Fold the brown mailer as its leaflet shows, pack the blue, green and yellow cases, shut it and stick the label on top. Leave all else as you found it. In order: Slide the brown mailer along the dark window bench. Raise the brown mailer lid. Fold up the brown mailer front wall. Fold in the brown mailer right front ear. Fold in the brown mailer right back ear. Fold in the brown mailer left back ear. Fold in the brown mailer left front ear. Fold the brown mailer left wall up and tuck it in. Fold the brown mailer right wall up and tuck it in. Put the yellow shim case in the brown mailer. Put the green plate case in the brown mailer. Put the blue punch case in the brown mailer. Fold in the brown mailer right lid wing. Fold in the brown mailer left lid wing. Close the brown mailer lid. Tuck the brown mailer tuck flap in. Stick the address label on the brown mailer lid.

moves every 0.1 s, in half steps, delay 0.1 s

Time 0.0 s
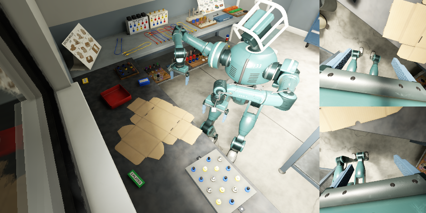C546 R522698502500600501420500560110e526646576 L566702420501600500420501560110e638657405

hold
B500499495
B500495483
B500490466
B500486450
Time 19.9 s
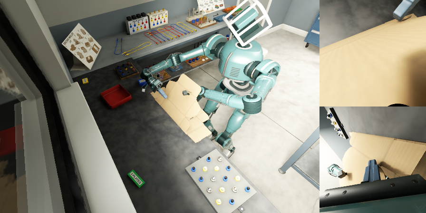C546 R498713477563554445472582549000e517693559 L518728465432572511515500599060e603664407

R486500496500502500500
R456488490500504503500
R427474487500508503500
R412468497501518507500
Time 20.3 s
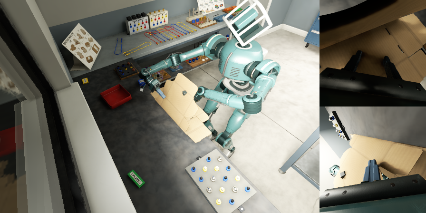C546 R493711476562555444472582549000e516690556 L518728465432572511515500599060e603664407

R409468515501526514500
R414470540501532517500
R423476561501534517500
R431484577500534516500
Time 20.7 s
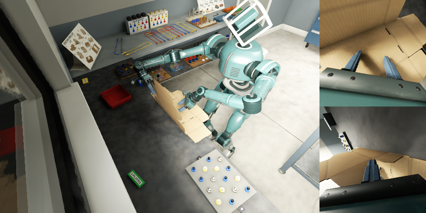C546 R476705481545560434475579556000e515681554 L518728465432572511515500599060e603664407

R442486581501532517500 L500522497501498494460
R487492575503520516500 L500514497501498494460
R541496565505508512500 L500504497501498494460
R575500560506500511500 L499490498505490488460
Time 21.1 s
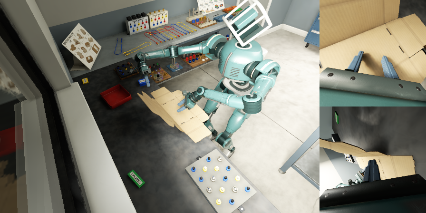C546 R472702499524566429476575562000e516685582 L518728464433574510514500599041e603663407

R586498564507498512500 L497476497515478480460
R592502559507498512500e537490604 L495472488519468476500
R598508546509498511500 L498482478520466474500
R604516529509496511500 L499494470520466474500
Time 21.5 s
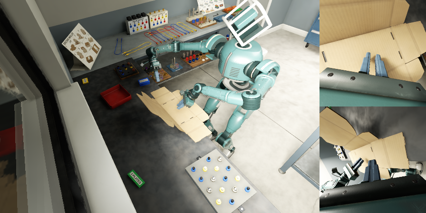C546 R487702509518572433470569565000e521685600 L517724463442581507497489599010e602660409

R605522512509496511500 L503504466520466474500
R606526503509496511500 L505508465520464474500
R605528499507498512500 L503508466518464475500
R605530499507498512500 L502510465518466475500
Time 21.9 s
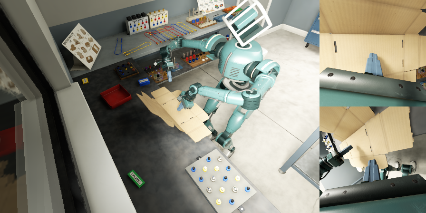C546 R509707512513577438463562569000e528683613 L517724456457590507469478593000e601659409

R605528499509498511500 L503510466519468476500
R601536494509498511500 L502528475514476483500
R594548488507498512500 L501552489506488492500
R573566476507498512500 L499548498
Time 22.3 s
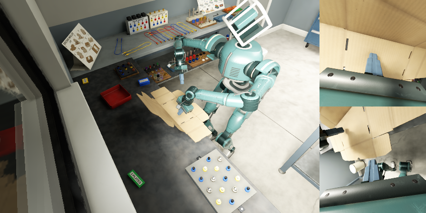C546 R530714511506582443457554573000e531682616 L518729450468594510448474582000e600662410

R550582464509498511500 L500534500
R523596455503504513500
R507602452492510519500
R490576454485514523500 L500534500
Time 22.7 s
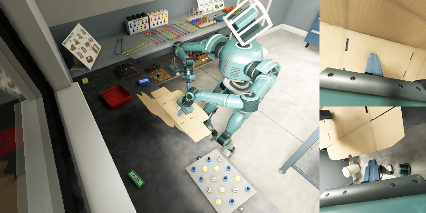C546 R540731503497584445453547575000e527692608 L518729450467594510448473581000e600664409

R473536455482516525500
R469492466488512520500
R480460482e485490481
R488444492
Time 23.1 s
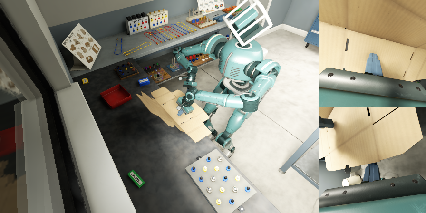C546 R536736496479576439453547574000e528702602 L518729450467594510448473581000e600664409

R488444495
R482448491
R479450487
R464452478
